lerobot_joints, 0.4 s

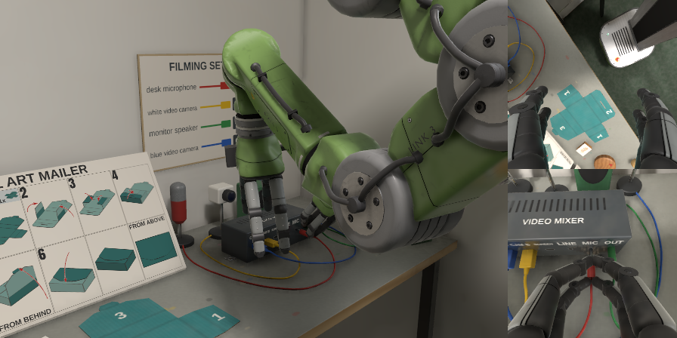R joints 5 -2 46 41 27 -58 86, 664 -208 61, 59 10 -80, 17 -99 0, 0, tips 19 -4 146, 18 5 148, -18 6 148, -18 -10 147. L joints -3 -54 87 87 117 160 91, 359 151 240, 4 -12 -99, -90 43 -9, 126, tips 18 74 147, 18 -74 147, -18 -74 147, -18 74 147. Torso joints 801. Base. Camera -224 557 507, 81 -54 -24, -55 -83 0
{"right_j1.pos": 4.7, "right_j2.pos": -1.9, "right_j3.pos": 45.6, "right_j4.pos": 41.1, "right_j5.pos": 26.7, "right_j6.pos": -57.7, "right_j7.pos": 86.3, "right_grip.pos": 0, "right_thumb_x.pos": 18.7, "right_thumb_y.pos": -3.8, "right_thumb_z.pos": 146.5, "right_index_x.pos": 18.4, "right_index_y.pos": 4.9, "right_index_z.pos": 148.2, "right_middle_x.pos": -18.4, "right_middle_y.pos": 5.7, "right_middle_z.pos": 147.7, "right_ring_x.pos": -18.4, "right_ring_y.pos": -10.0, "right_ring_z.pos": 147.5, "left_j1.pos": -3.5, "left_j2.pos": -53.6, "left_j3.pos": 86.6, "left_j4.pos": 86.8, "left_j5.pos": 117.2, "left_j6.pos": 159.6, "left_j7.pos": 90.7, "left_grip.pos": 100, "left_thumb_x.pos": 18.4, "left_thumb_y.pos": 74.0, "left_thumb_z.pos": 146.6, "left_index_x.pos": 18.4, "left_index_y.pos": -74.1, "left_index_z.pos": 146.5, "left_middle_x.pos": -18.4, "left_middle_y.pos": -74.1, "left_middle_z.pos": 146.5, "left_ring_x.pos": -18.4, "left_ring_y.pos": 74.1, "left_ring_z.pos": 146.5, "t1.pos": 800.9, "forward.pos": 0.0, "left.pos": 0.0, "turn_left.pos": 0.0}

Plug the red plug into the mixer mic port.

{"right_j1.pos": 4.2, "right_j2.pos": 1.7, "right_j3.pos": 43.6, "right_j4.pos": 38.7, "right_j5.pos": 26.1, "right_j6.pos": -56.2, "right_j7.pos": 86.2, "right_grip.pos": 0, "right_thumb_x.pos": 18.6, "right_thumb_y.pos": 26.0, "right_thumb_z.pos": 125.6, "right_index_x.pos": 18.4, "right_index_y.pos": -40.1, "right_index_z.pos": 111.3, "right_middle_x.pos": -18.4, "right_middle_y.pos": -37.2, "right_middle_z.pos": 112.7, "right_ring_x.pos": -18.4, "right_ring_y.pos": 33.0, "right_ring_z.pos": 114.5, "left_j1.pos": -3.5, "left_j2.pos": -53.2, "left_j3.pos": 86.6, "left_j4.pos": 86.3, "left_j5.pos": 117.2, "left_j6.pos": 159.6, "left_j7.pos": 90.7, "left_grip.pos": 100, "left_thumb_x.pos": 18.4, "left_thumb_y.pos": 74.0, "left_thumb_z.pos": 146.6, "left_index_x.pos": 18.4, "left_index_y.pos": -74.1, "left_index_z.pos": 146.5, "left_middle_x.pos": -18.4, "left_middle_y.pos": -74.1, "left_middle_z.pos": 146.5, "left_ring_x.pos": -18.4, "left_ring_y.pos": 74.1, "left_ring_z.pos": 146.5, "t1.pos": 800.9, "forward.pos": 0.0, "left.pos": 0.0, "turn_left.pos": 0.0}
